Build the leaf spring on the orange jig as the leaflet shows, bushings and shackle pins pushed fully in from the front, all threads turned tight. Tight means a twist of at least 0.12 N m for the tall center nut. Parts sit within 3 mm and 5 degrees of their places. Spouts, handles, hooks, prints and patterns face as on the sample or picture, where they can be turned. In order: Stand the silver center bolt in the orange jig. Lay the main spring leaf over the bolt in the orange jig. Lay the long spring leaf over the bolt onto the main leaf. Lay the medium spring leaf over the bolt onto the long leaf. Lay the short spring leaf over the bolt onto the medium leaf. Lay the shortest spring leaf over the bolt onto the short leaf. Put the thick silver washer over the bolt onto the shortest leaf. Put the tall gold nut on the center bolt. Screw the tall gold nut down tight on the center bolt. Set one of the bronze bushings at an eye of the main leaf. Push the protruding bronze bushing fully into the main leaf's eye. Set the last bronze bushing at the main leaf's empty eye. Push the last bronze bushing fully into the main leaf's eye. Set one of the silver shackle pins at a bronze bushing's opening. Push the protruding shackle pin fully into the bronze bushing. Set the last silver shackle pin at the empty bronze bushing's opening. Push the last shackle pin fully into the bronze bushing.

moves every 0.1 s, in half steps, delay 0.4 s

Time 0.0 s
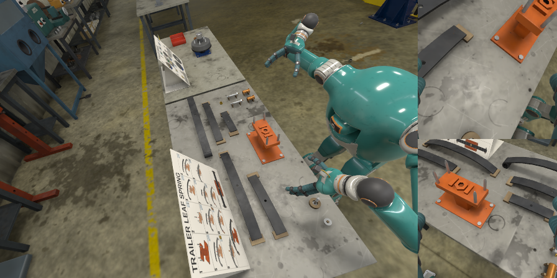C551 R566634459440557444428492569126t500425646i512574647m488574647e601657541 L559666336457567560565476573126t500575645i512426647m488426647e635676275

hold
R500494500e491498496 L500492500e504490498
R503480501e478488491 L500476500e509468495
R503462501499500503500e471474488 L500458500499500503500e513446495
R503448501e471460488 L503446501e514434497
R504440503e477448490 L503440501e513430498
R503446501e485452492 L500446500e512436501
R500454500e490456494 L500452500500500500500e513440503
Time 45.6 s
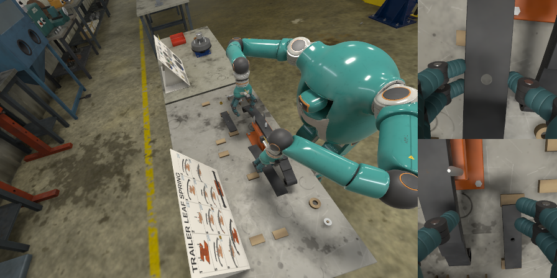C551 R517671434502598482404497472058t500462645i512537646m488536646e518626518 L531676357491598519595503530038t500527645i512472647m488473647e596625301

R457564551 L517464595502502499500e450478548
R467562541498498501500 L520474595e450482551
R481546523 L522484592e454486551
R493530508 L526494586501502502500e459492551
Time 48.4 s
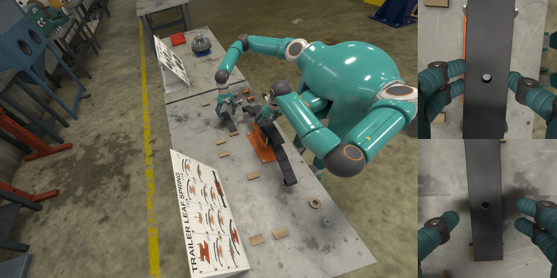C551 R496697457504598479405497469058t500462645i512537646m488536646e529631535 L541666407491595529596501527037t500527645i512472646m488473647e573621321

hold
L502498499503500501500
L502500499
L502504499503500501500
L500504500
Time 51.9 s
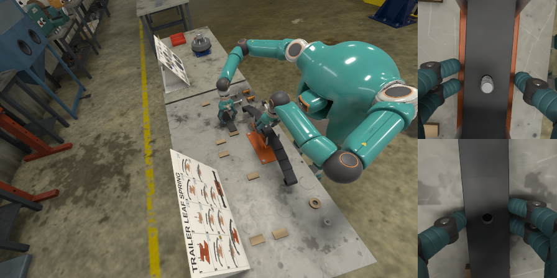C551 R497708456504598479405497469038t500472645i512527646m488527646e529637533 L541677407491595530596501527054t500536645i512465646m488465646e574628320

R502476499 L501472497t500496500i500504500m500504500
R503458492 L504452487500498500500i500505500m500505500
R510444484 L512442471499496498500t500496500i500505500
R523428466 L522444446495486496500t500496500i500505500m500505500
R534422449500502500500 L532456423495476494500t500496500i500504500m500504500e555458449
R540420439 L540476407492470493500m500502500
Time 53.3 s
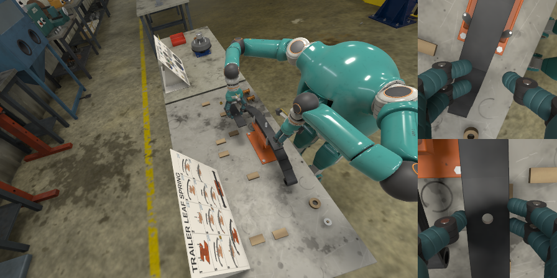C551 R510677436503598480404496471038t500472645i512527646m488527646e520629521 L554664375491598520583497556030t500524644i512477646m488476646e600617300

R558486447e483494437 L542542407493480495500
R543500466500502500500e489500456 L540544407495480494500
R528498479e495498473 L540540407493480495500
R513500491e498500487 L540542407493478495500
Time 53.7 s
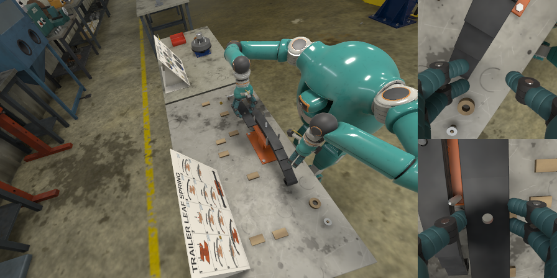C551 R521663421503598480404497472038t500472645i512527646m488527646e513625505 L564672354492599515572496569038t500528646i512473647m488474646e622616293

R504498498499500498500e499500498 L537540407493476495500
R500498500e499500503 L537544407493476495500
L537544409493474495500
L531544421492474493500
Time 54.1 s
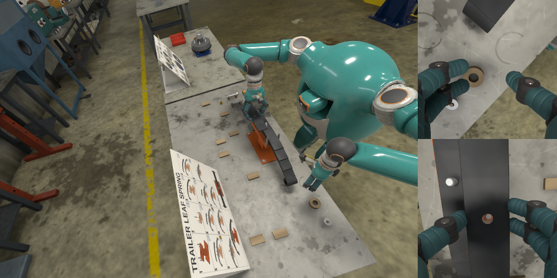C551 R530662413502598480404496473038t500472645i512527646m488527646e510625495 L573681334494599509561496579038t500528646i512473647m488473646e640612292

L524546438494476492500
L513540464495484496500
L504530487497492499500
L501516497
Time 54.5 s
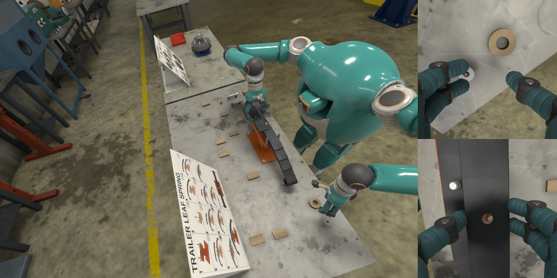C551 R531662413502598479404497473038t500472645i512527646m488527646e510625495 L581690314497600504545498589038t500528646i512473647m488473646e652609295

hold
hold
hold
R507498496
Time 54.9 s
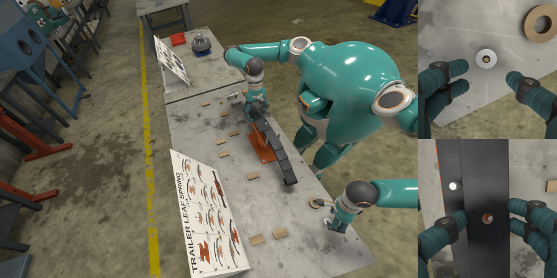C551 R531662413503598479404497473038t500472645i512527646m488527646e510625495 L584699305500600500534499594038t500528646i512473647m488473646e652610294

R516500492
R528502485
R539504480
R542506476
R538506478
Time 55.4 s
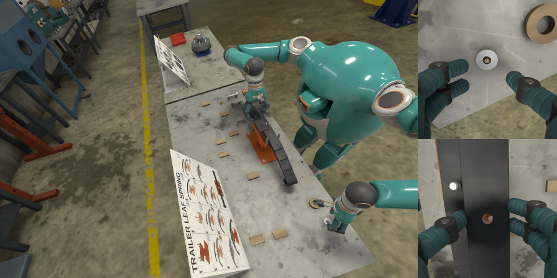C551 R531662413503598479404497474038t500472645i512527646m488527646e510625494 L584699305500600500534500594038t500528646i512473647m488473646e652611294

R525508487
R512510496
hold
hold
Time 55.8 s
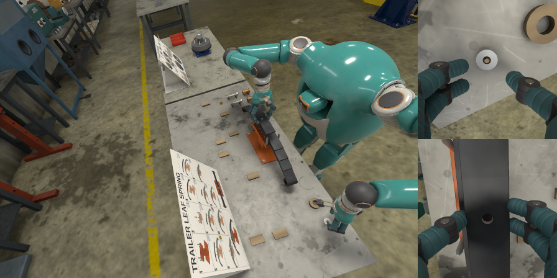C551 R539663409502598480404497473038t500472645i512527646m488527646e509625488 L584699305500600500534500594038t500528646i512473647m488473646e652611294

hold
R500498500
R500500500
R501504502
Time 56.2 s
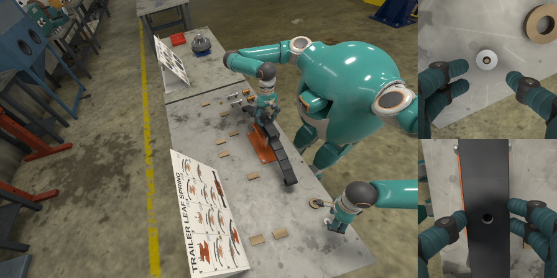C551 R542666407503598480404497473038t500472645i512527646m488527646e509627485 L584699305500600500534500594038t500528646i512473647m488473646e652611294

R501506502
R500508500
R500506500
R500502500501500502500
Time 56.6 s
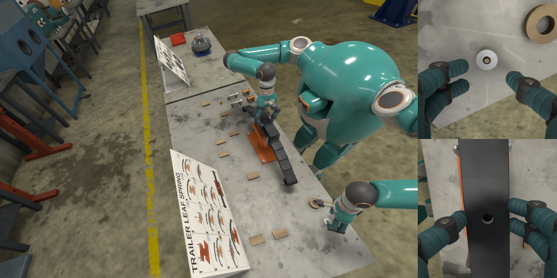C551 R542666407503598479404497473038t500472645i512527646m488527646e509627485 L584699305500600500534500594038t500528646i512473647m488473646e652611294

hold
hold
R501504502t500531487i500474491m500474491 L498510501
R501512502t500525491i500479493m500478493 L496522500
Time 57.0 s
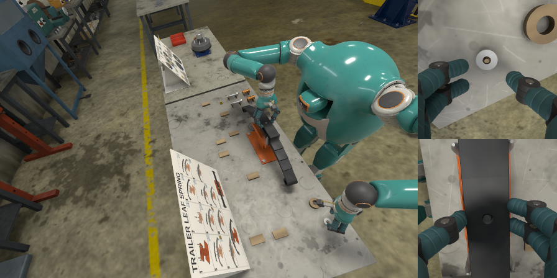C551 R542668407503598479404497473038t500472645i512527646m488527646e509628485 L584699305500600500534500594038t500528646i512473647m488473646e652611294

R500520500t500520494i500483495m500483495 L494534501
R500520500t500516495i500486496m500485496 L494538501
R500516500t500514496i500487497m500487497 L497534499
R500510500t500513496i500489497m500489497 L499524498
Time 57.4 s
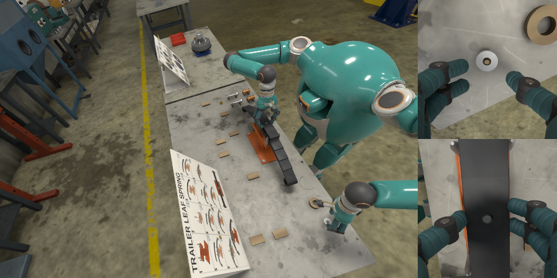C551 R542669407502598480404496473038t500472645i512527646m488527646e509628485 L584701305500600500534500594038t500528646i512473647m488473646e651611294

R500504500t500509498i500492498m500492498 L500512500
hold
hold
R500506500t500507499i500494499m500494499 Lt500495500i500504500m500504500
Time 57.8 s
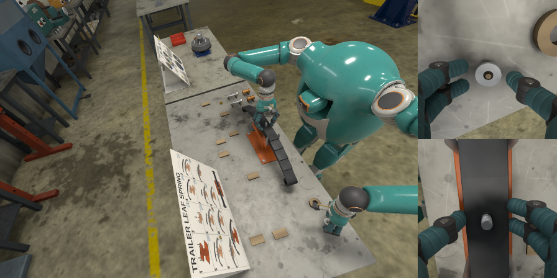C551 R542673407502598480404496473039t500471645i512527646m488527647e509631485 L583708305500600500534500594038t500528646i512473647m488473646e648615293

Rt500502500i500498500m500498500 Li500505500m500505500
Rt500499500i500501500m500501500 Lt500495500i500505500
Rt500498500i500502500m500502500 L500500500t500495500i500505500m500505500
Rt500497500i500503500m500503500 Lt500495500i500505500m500505500
Rt500496500i500504500m500504500 Lt500495500i500505500m500505500
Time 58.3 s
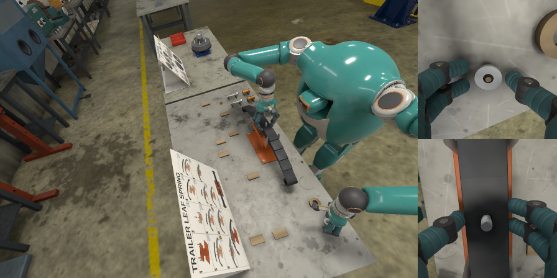C551 R542674407502598480404496473040t500471645i512527647m488527647e509632486 L583709305500600500534500594034t500526646i512475647m488475646e648616292

Rt500495500i500506500m500506500 Lt500499500i500505500m500505500
Li500501500m500505500
Lt500497499i500502500m500501500
Lt500492498i500503499m500502499
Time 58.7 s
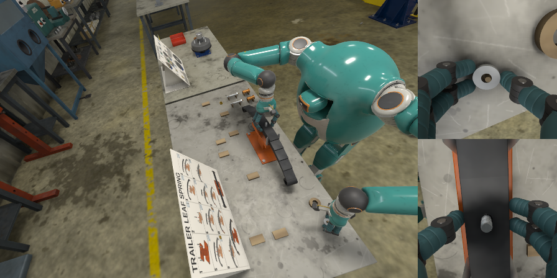C551 R542674407502598480404497473045t500468645i512530647m488530647e509632486 L583709305500600500534500594023t500520646i512481647m488481646e648616292

Lt500489496i500506498m500503498
Lt500492497i500505498
hold
Lm500504499
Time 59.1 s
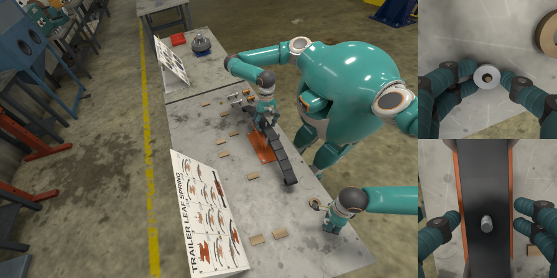C551 R542674407502598480404496473054t500464645i512535647m488535647e509632486 L583709305500600500534500594021t500521646i512482647m488483647e648616292

hold
hold
Li500505498m500505499
Li500506498
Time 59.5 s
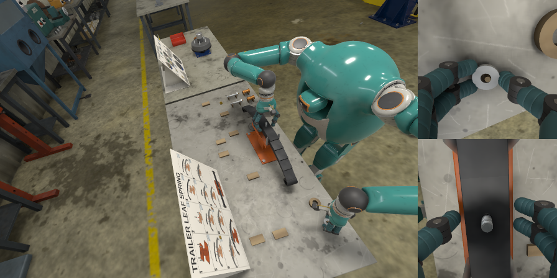C551 R542674407502598480404496473055t500464645i512535647m488535647e509632486 L583709305500600500534500594020t500519645i512482647m488483646e648616293

L499500498m500505498
Lt500492497
hold
hold
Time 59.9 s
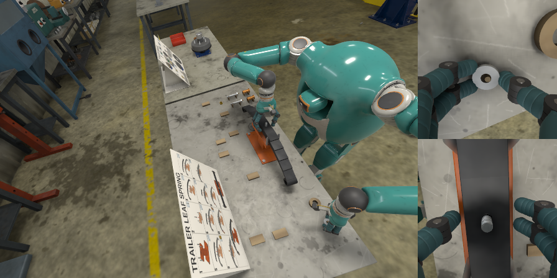C551 R542674407502598480404496473055t500464645i512535647m488535647e509632486 L583709305500600500534500594020t500519645i512482647m488483647e648616292

R500486500 L499490498t500491497
R499472503 L500478500i500506498m500505498
R495460512500504500500 L497460504
R487454527502508499500t500504500i500496500m500496500 L494450514t500491497
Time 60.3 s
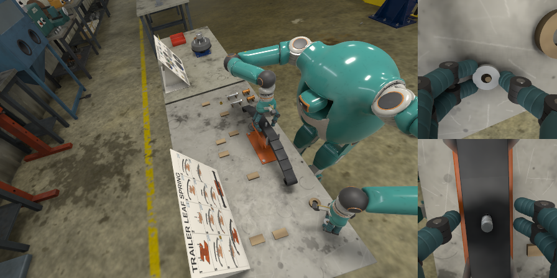C551 R542674407502598480404496473055t500464645i512535647m488535647e509632486 L583709305500600500534500594019t500519645i512482646m488483646e648616292

R474460554504516498500t500512500i500488500m500488500 L485440537i500507498
R461472578505526497500t500509500i500492500m500492500 L476438562
R454488594505532497500t500504499i500497499m500497499 L469442579
R451502597505532497500t500503500i500497500m500497500e535482612 L466450587e449510493
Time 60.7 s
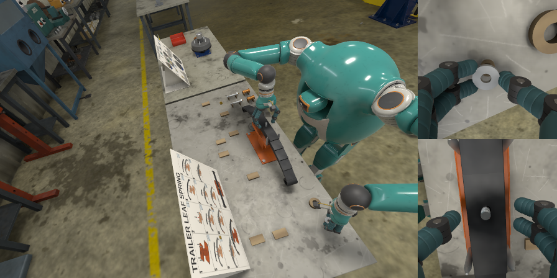C551 R541668409502598480403496475054t500464645i512535647m488535647e509629486 L583703305500600500534500594019t500519645i512482646m488483646e649614293

R448514596505530497500t500502500i500498500m500498500e545484610 L466456592e434512494
R447520594505528497500t500506499i500495499m500495499e551488604 L467458593
R446528593505528497500t500501500i500499500m500499500e556486591 L467460593
R446532593506526499500t500503499i500497499m500497499 L467460593
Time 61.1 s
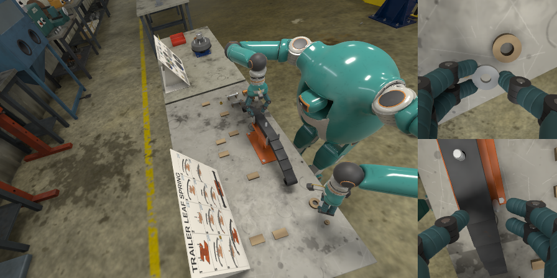C551 R532663426500599483400499494038t500472645i512527646m488527646e512624503 L577690319500600500534500594019t500519645i512482647m488483646e646613293

R448532592506526499500t500500501i500499501m500499501 L470458594
R447536590505526497500t500502500i500499500m500499500 L471460596
R447536590505526497500t500505499i500496499m500496499 L471458596
R447538590506524499500t500499500i500500501m500500501 L471460596e395492540
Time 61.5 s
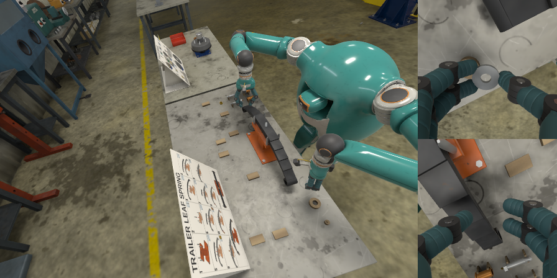C551 R521668446499599487401501516031t500476645i512524646m488524646e523621525 L570681339500600500534500594019t500519645i512482647m488483646e630616292

R447538590506524499500i500501501m500501501 L471460596e398484550
R447538590504524500500 L471464596
R447536590504524500500 L467468598
R449538589506526499500 L465476599
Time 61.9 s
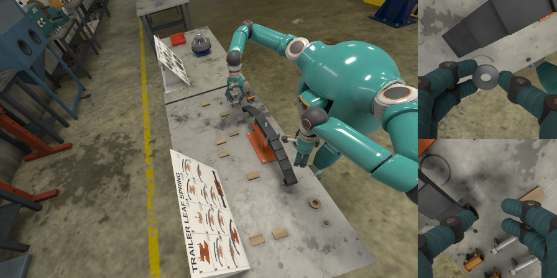C551 R510676465499600491406502534025t500479645i512521646m488521646e535616539 L564672359500600500534500594019t500519645i512482647m488483646e608618296

R450540586506528499500 L461484599
R452544585506528499500 L459492595
R460546575506526499500 L462500584
R469548558504524498500 L467502571
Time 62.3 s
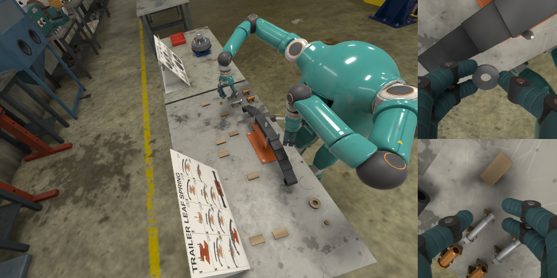C551 R498684484499600495414502551029t500476645i512523647m488523647e543612545 L557665380500600500534500594019t500519645i512482647m488483646e586615309

R481540532502516499500 L476504550e472494546
R493530513503506501500 L484502531
R499516503 L494500514
hold
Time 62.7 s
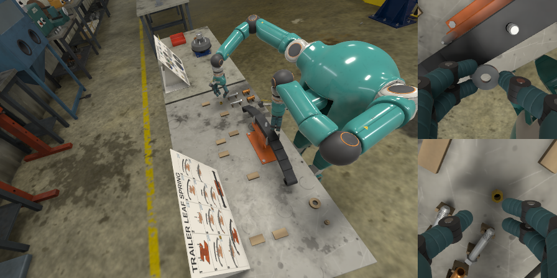C551 R488694501500600499426501567030t500476645i512523647m488523647e544613546 L549664399501600500534500594019t500519645i512482647m488483646e570614326

hold
hold
hold
L497502499
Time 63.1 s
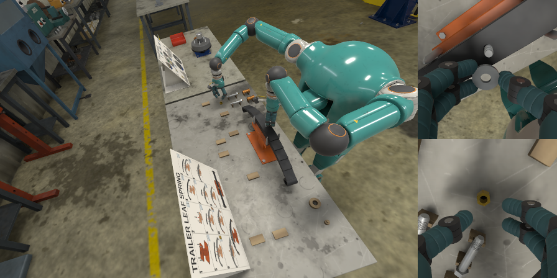C551 R486699504500600500429500570030t500476645i512523647m488523647e543616546 L546664406500600500534500594019t500519645i512482647m488483646e565613334

L496502500
L495504503501500502500
L495504503
L493504504
L491504505
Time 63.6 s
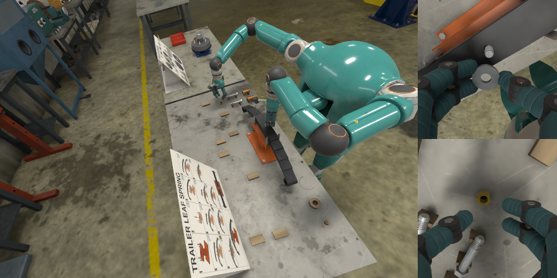C551 R486699504500600500429500570030t500476645i512523647m488523647e543616546 L545664405500600500534500594019t500519645i512482647m488483646e566613334

L491504505499500503500
L491504505
L491504505499500503500
L491506505
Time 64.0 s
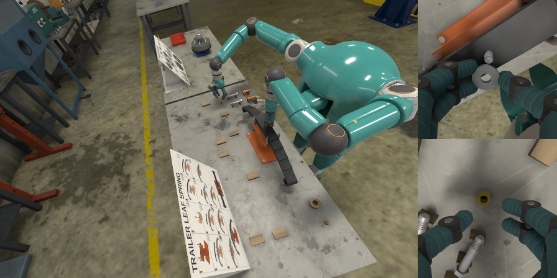C551 R486699504500600500429500570030t500476645i512523647m488523647e543616546 L544665406499600500534500594019t500519645i512482647m488483646e565614334

L491506505501500502500
L493508504501500502500
L496508502
L500510500
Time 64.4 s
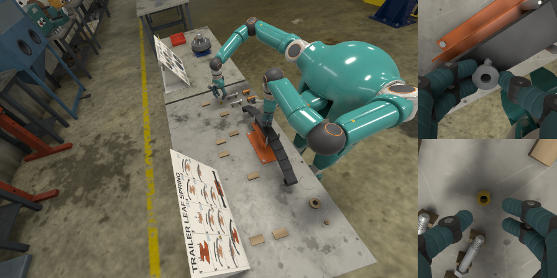C551 R486699504500600500429500570030t500476645i512523647m488523647e543616546 L542666407498600500534501594019t500519645i512482647m488483646e564614335

L500512500
L500512500
L500510500
L500510500
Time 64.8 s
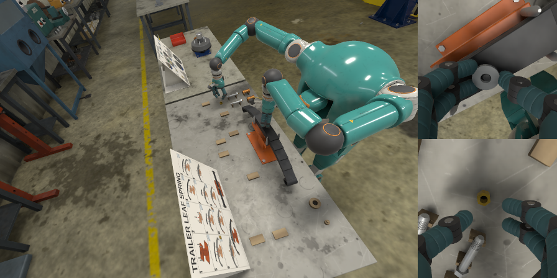C551 R486699504500600500429500570030t500476645i512523647m488523647e543616546 L541668408497600500534501594019t500519645i512482647m488483646e564615336

L500508500
L500500500
hold
hold
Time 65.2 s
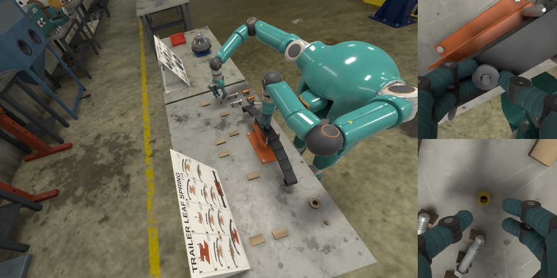C551 R486699504500600500429500570030t500476645i512523647m488523647e543616546 L541670408497600500534501594019t500519645i512482647m488483646e564616336

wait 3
R501506497500498500500 Lt500494499i500506498m500505499
R503516496500496500500 Lt500498500i500502500m500502500
R504528494500492500500 Lt500501500i500499500m500499500
R503536492500490500500 L500498500t500502500i500498500m500498500
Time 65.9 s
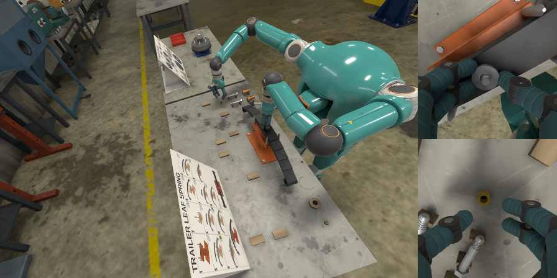C551 R486699504500600500429500570030t500476645i512523647m488523647e543616546 L541670408497600500534501594019t500518645i512482647m488483646e564617336

R504536494500492500500 L500488500t500503500i500497500m500497500
R501532497 L502476499t500504500i500496500m500496500
R502524499 L508462494t500505500i500495500m500495500
R500518500t500503501i500495500m500495500 L517452485496500502500m500495500
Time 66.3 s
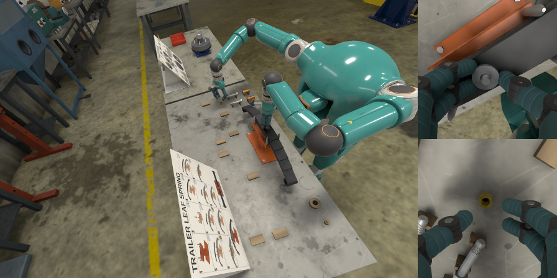C551 R487702503500600500427500568030t500476645i512523647m488523647e543617546 L541670408497600500534501594021t500519646i512481647m488482647e564617336

R500510500t500504501i500494500m500494500 L532452461494500505500t500503500
Rt500505500 L541460436491500509500
Rt500506500i500494500m500494500 L542470415489500510500
Rt500506500i500494500m500494500 L539478406488500508500
